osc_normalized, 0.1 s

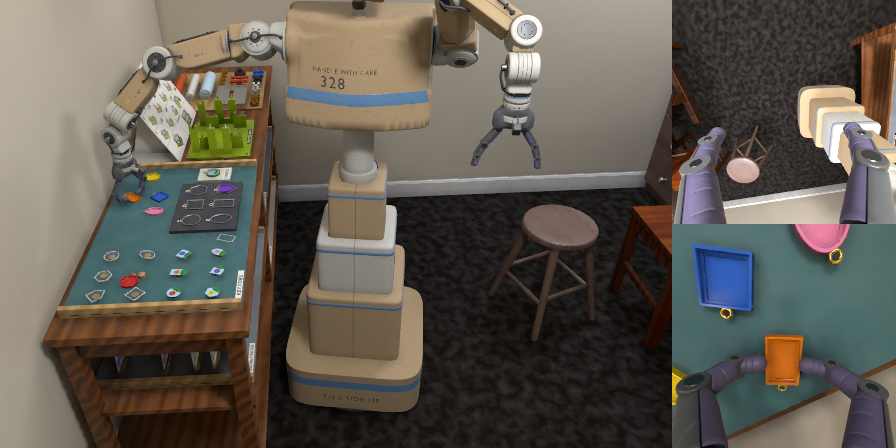R 118 -728 12, 0 0 -100, 91 -41 0, 30, tips 0 -25 130, 0 22 130. L 358 387 345, 0 0 -100, 0 -100 0, 126, tips 0 75 146, 0 -74 147. Base. Camera 1671 144 1070, -81 -11 -58, -12 99 -1

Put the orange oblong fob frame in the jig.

[0.001, 0.016, 0.036, 0.001, 0.001, 0.007, 0.77, 0.000, 0.000, 0.000, 0.000, 0.000, 0.000, 0.000, 0.000, 0.000, 0.000, 0.000, 0.000, -1.00, 0.000, 0.000, 0.000, 0.000, 0.000, 0.000, 0.000, 0.000, 0.000]
